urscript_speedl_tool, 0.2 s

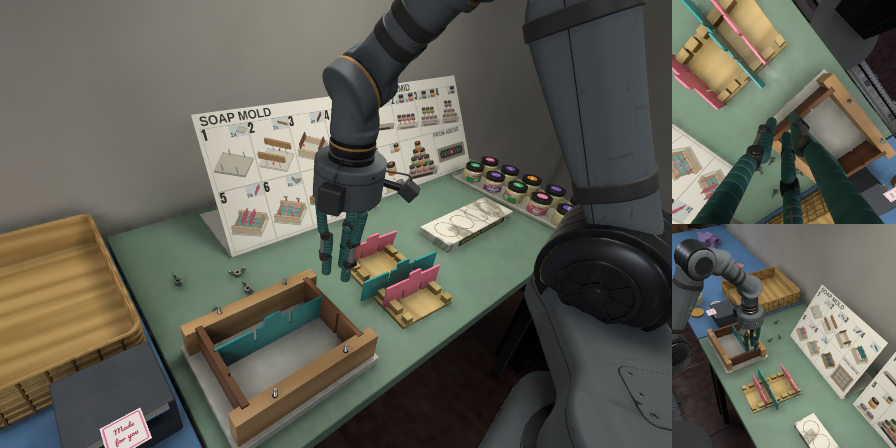R 38 416 477, 0 100 0, 59 0 -81, 24. Base. Camera 539, 5 57 82, 100 -8 0

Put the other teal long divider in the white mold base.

speedl(in_tool([0.221, 0.003, -0.001, 0.00, 0.01, 0.05]), a=5)
rq_move(208)
set_base([0.000, 0.000, 0.00])
